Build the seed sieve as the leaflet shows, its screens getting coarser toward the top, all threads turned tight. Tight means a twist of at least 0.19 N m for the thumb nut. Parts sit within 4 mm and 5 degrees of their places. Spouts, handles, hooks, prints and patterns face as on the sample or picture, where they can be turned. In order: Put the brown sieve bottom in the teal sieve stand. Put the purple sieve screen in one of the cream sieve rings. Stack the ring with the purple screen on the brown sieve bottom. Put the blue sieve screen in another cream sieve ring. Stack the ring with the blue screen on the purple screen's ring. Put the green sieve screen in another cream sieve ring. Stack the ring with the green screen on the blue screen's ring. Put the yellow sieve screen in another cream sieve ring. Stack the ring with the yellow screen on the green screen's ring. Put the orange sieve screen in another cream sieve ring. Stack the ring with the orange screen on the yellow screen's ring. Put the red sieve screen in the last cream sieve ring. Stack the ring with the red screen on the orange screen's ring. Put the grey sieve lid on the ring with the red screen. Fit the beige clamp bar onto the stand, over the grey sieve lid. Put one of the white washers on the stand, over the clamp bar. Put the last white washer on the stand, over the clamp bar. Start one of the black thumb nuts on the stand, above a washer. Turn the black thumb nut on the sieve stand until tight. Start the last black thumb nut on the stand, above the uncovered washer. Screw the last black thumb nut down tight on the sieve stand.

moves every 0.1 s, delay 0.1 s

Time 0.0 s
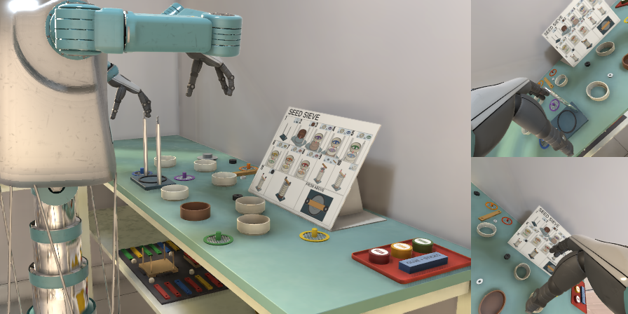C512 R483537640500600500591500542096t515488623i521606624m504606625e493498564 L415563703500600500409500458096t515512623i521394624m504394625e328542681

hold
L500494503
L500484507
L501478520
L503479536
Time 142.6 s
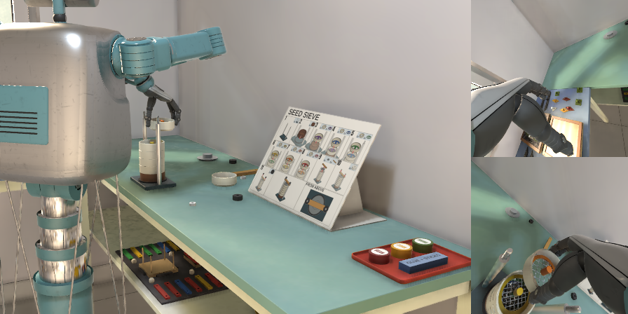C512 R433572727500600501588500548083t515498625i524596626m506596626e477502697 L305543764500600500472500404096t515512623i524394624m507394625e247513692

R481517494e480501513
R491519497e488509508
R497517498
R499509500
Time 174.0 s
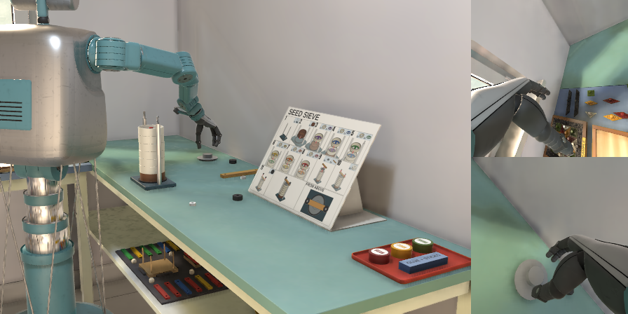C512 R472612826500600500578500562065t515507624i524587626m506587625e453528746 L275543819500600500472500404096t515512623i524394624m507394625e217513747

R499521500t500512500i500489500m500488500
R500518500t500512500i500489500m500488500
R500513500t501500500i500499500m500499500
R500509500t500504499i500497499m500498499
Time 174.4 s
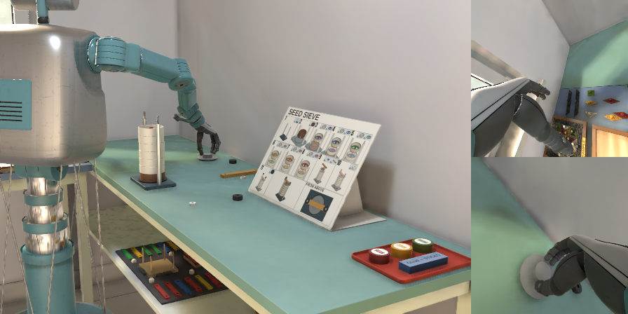C512 R472620826500600500578500563041t515519624i524575626m506574625e450533748 L275543819500600500472500404096t515512623i524394624m507394625e217513747

R500505500t500501500i500496500m500497500
Rt500504500
Rt500503500i500496500
Rt500502500i500499500m500500499
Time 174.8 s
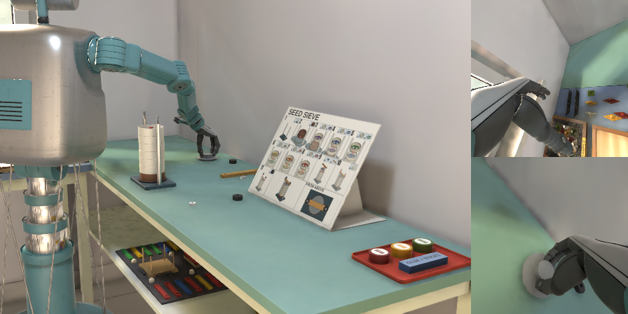C512 R472621826500600500578500562037t515520624i524572625m506572625e449535748 L275543819500600500472500404096t515512623i524394624m507394625e217513747

Rt500506499i500498499m500498499
Rt501510498i499497499m500497498
Ri499496499m500496499
Rt501509498i499495499m500495499
hold
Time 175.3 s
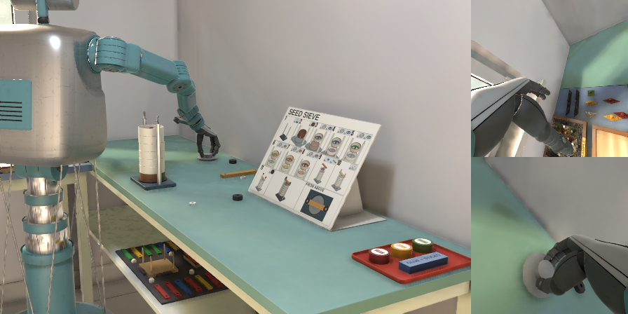C512 R472621826500600500578500562035t515522624i524572625m506572625e449535748 L275543819500600500472500404096t515512623i524394624m507394625e217513747

hold
Rt500509499
hold
hold
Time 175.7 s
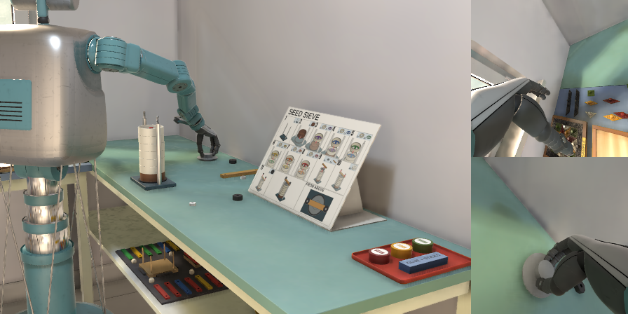C512 R472621826500600500578500562035t515522624i523572625m506572625e449535748 L275543819500600500472500404096t515512623i524394624m507394625e217513747

hold
R500497500
R500494500
R500489500
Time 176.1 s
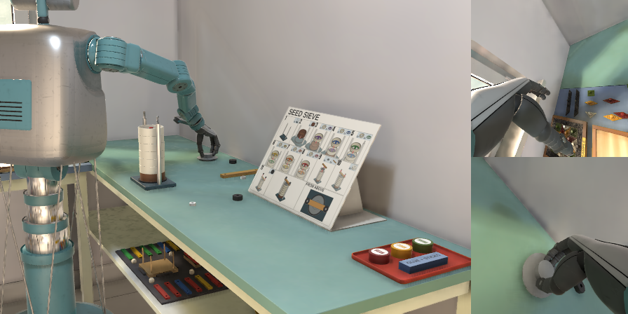C512 R472621826500600500578500563035t515522624i523572625m506572625e449534748 L275543819500600500472500404096t515512623i524394624m507394625e217513747

R500484499
R498478498e512480497
R493474496e513476496
R482471491500501501500
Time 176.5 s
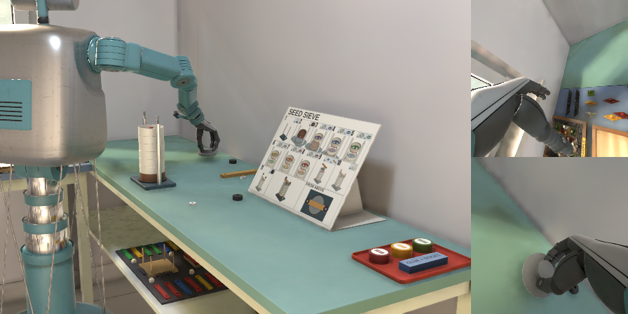C512 R471613825501600500578499562035t515522624i523572625m506572625e455526746 L275543819500600500472500404096t515512623i524394624m507394625e217513747

R472470487500502501500
R464473483499503500500
R461476481499503500500
R460478479499503500500e503480498
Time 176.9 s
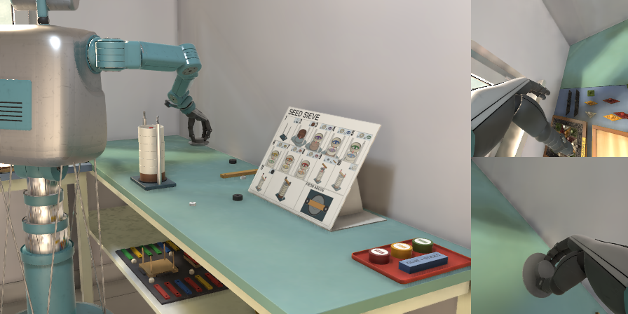C512 R459601819500600500580500560035t515522624i523572625m506572625e459517743 L275543819500600500472500404096t515512623i524394624m507394625e217513747

R460478478500504500500
R461479477
R464480476499503501500
R468484476
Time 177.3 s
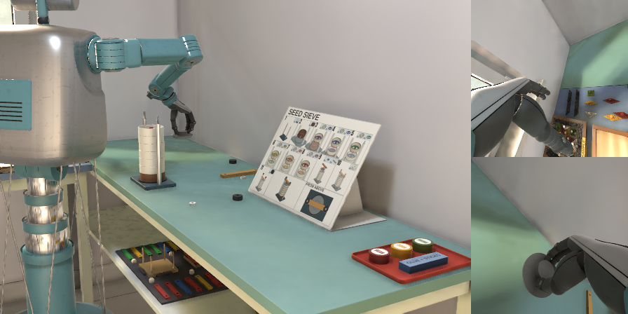C512 R445593811501600501582499557035t515522624i523572625m506572625e460511742 L275543819500600500472500404096t515512623i524394624m507394625e217513747

R473489478
R479497484e497496503
R485503489e495498505
R492504494
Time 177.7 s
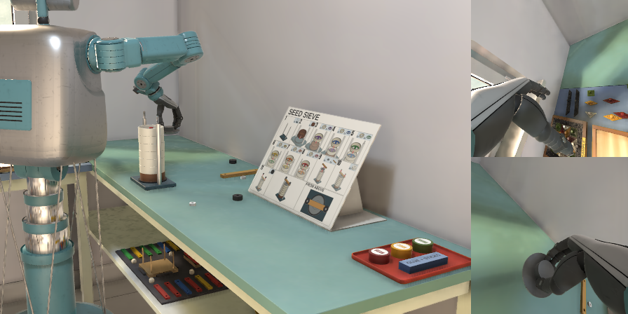C512 R433588802500600500583500556035t515522624i523572625m506572625e459508743 L275543819500600500472500404096t515512623i524394624m507394625e217513747

hold
hold
hold
B499499500
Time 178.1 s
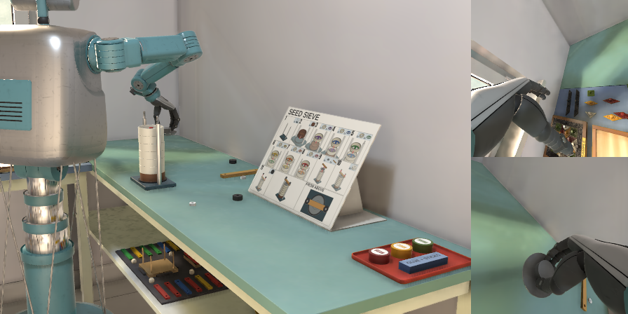C512 R431589801500600500583500555035t515522624i523572625m506572625e459508743 L275543819500600500472500404096t515512623i524394624m507394625e217513747

B497496500
B491488500
B483477500
B475467500
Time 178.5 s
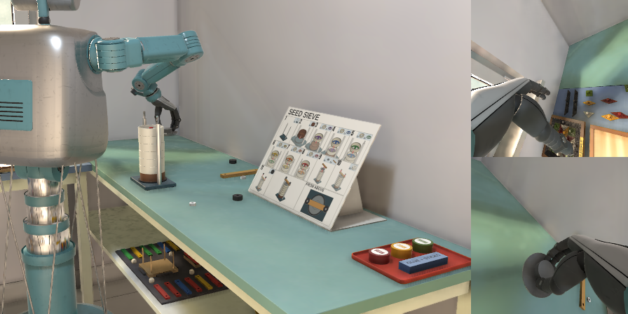C512 R433589798500600499583500555035t515522624i523572625m506572625e461508741 L277543816500600500472500404096t515512623i524394624m507394625e219513745

B469459500
R501500499 B465454499
B463450499
B462449500
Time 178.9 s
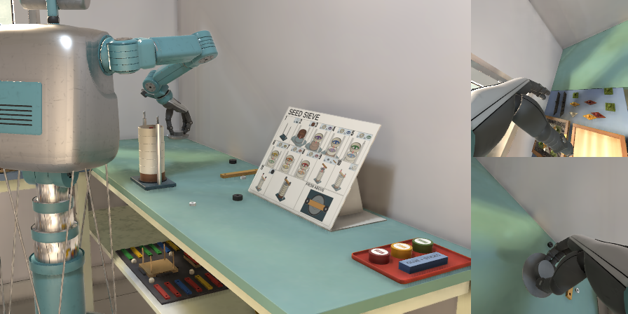C512 R448589779500600499583500555035t515522624i523572625m506572625e473508724 L292543797500600500472500404096t515512623i524394624m507394625e231513728

B463451500
B466455500
B471461500
B477468500
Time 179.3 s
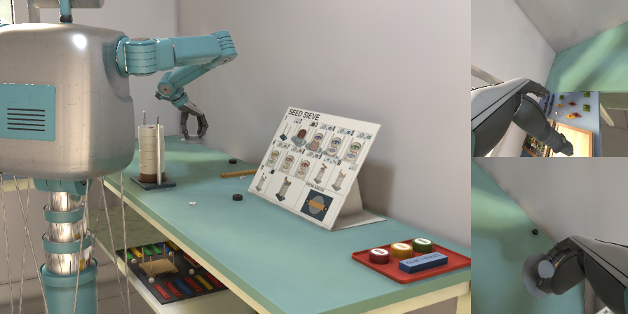C512 R465589756500600500583500555035t515522624i523572625m506572625e493508698 L309543774500600500472500404096t515512623i524394624m507394625e251513702

B483477499
B490487500
hold
hold
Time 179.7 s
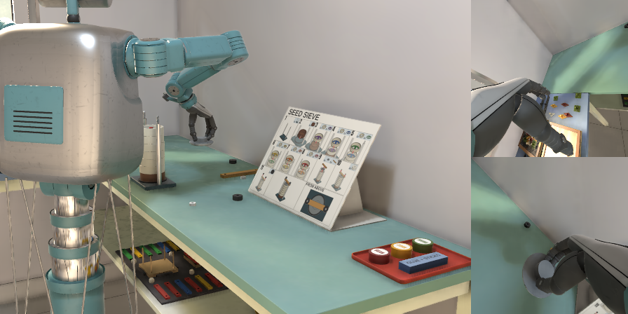C512 R471589749500600500583501555035t515522624i523572625m506572625e498509691 L315542767500600500472500404096t515512623i524394624m507394625e256513696

hold
hold
hold
hold
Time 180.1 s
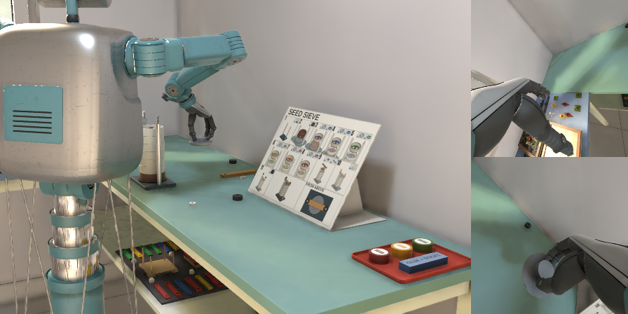C512 R470589750500600500583500555035t515522624i523572625m506572625e497508692 L314543767500600500472500404096t515512623i524394624m507394625e255513696

hold
hold
hold
hold
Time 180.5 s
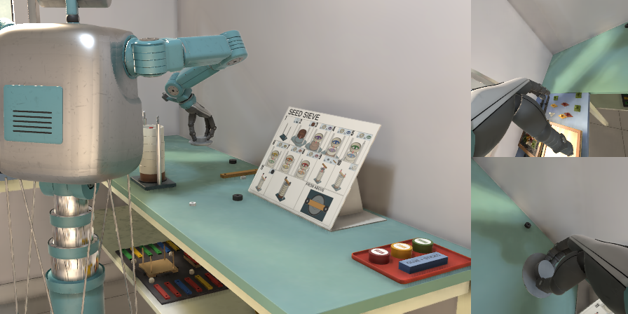C512 R470589750500600500583500555035t515522624i523572625m506572625e497508691 L314543767500600500472500404096t515512623i524394624m507394625e255513696

hold
R495491497
R488481493500501500500
R479471488500502500500
R472465485500503500500
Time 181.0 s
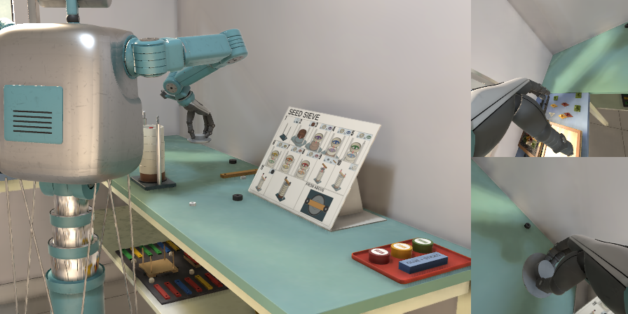C512 R467584748500600500584500554035t515522624i523572625m506572625e497505692 L314543767500600500472500404096t515512623i524394624m507394625e256513696

R466463483500504500500e486478509
R462464482500504500500
R458467482499504500500
R455472482499503500500
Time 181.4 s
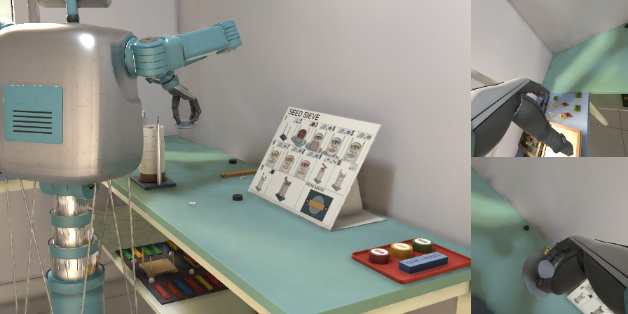C512 R454571741500600500586500551035t515522624i523572625m506572625e492499694 L314543767500600500472500404096t515512623i524394624m507394625e256513696

R455479479e466479517
R457486476e463476515
R464497474e465476511
R473506477e472486509
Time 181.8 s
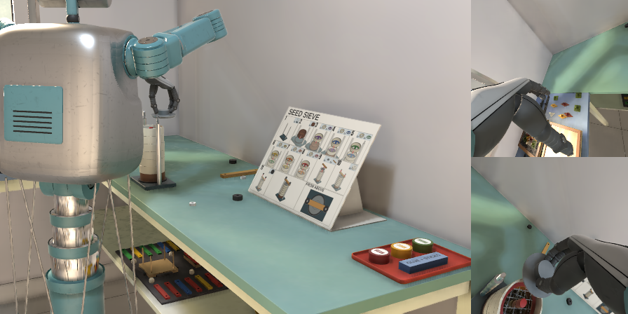C512 R434561731500600500588500548035t515522624i523572625m506572625e476488702 L314543768500600500472500404096t515512623i524394624m507394625e256513696

R485513485e482500508
R494514493e491506506
R498509497
hold
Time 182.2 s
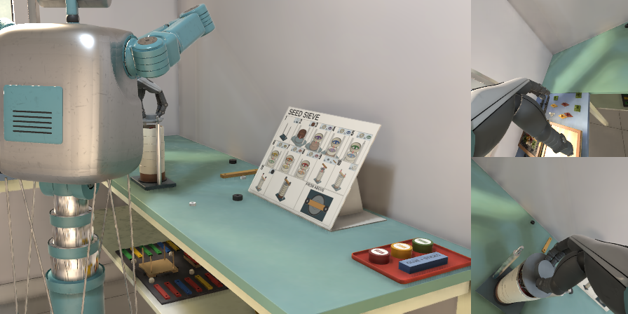C512 R428566726500600500588500548035t515522624i523572625m506572625e471488705 L314543768500600500472500404096t515512623i524394624m507394625e256513696

R500500500
hold
hold
R500500500500501500500
hold
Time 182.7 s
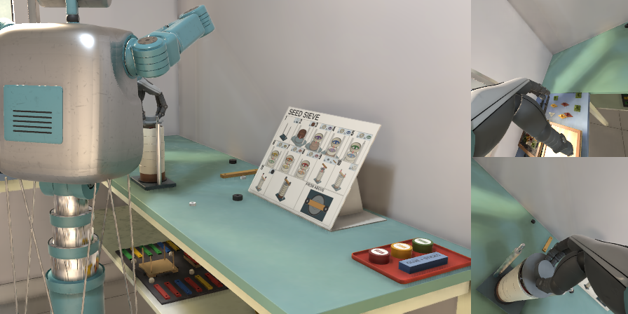C512 R428566726500600500588500548035t515522624i523572625m506572625e471489705 L314543767500600500472500404096t515512623i524394624m507394625e255513696

hold
R500503501
R501507501
R501507501
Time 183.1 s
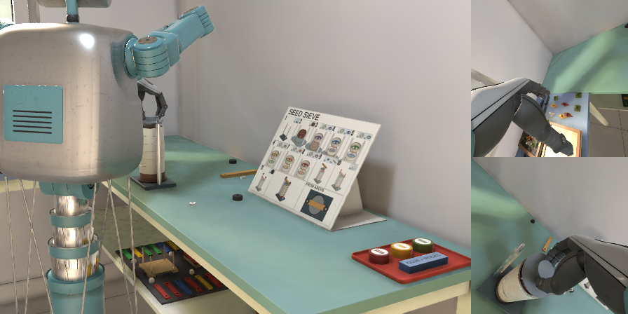C512 R428567726500600500588500548035t515522624i523572625m506572625e471489705 L314543767500600500472500404096t515512623i524394624m507394625e255513696

R500505501
R500504500
R500505500
R500506500
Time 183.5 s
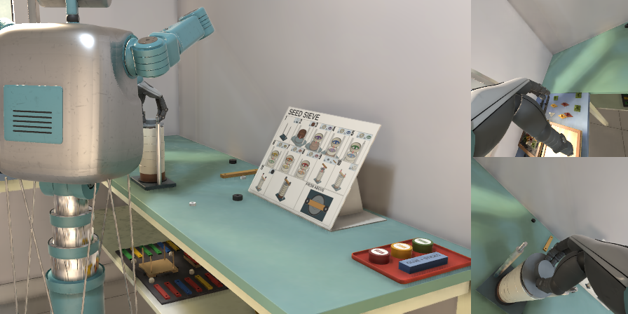C512 R429570726500600500588500548035t515522624i523572625m506572625e470491706 L314543767500600500472500404096t515512623i524394624m507394625e255513696

R500505500
R500503500
hold
hold
Rt500507499i500497500m500497500
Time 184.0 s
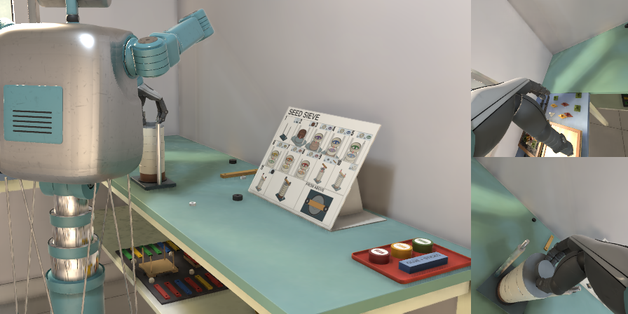C512 R428571726500600500588500548036t515521624i524572625m506572625e470492706 L314543767500600500472500404096t515512623i524394624m507394625e255513696

R500500500t500502500i500499500m500499500
Rt500499500i500501500m500501500
Rt500499500i500501500m500501500
R500500500t500498500i500502500m500502500
R500498500t500498500i500503500m500503500
R500495500t500493500i500507500m500507500
R500491500t500488500i500512500m500512500
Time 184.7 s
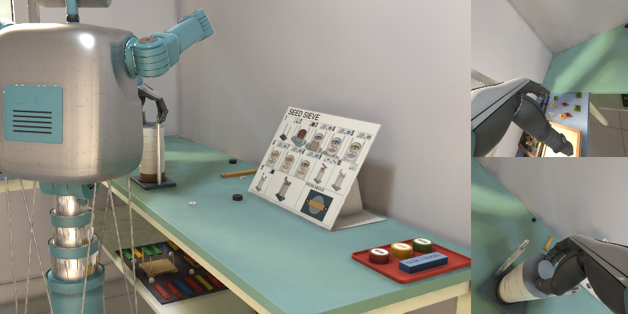C512 R428571726500600499588500548041t515519624i524575625m506575625e470491706 L314543768500600500472500404096t515512623i524394624m507394625e255513696

R500487500t500488500i500511500m500511500
R500485500
R500490500
R500496500
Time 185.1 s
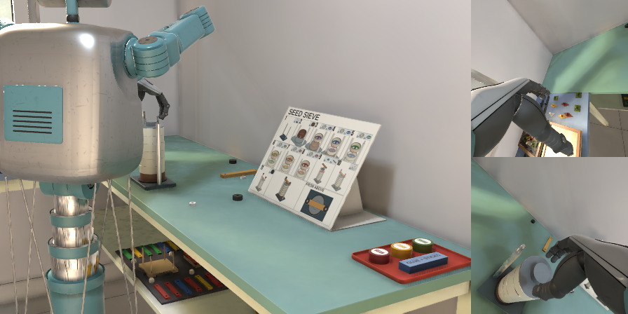C512 R428565726500600500588500548064t515507624i524586625m506586625e471488705 L314543767500600500472500404096t515512623i524394624m507394625e255513696

hold
hold
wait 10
R501489504501498500500t500505500i500495500m500495500
R503479511501495500500
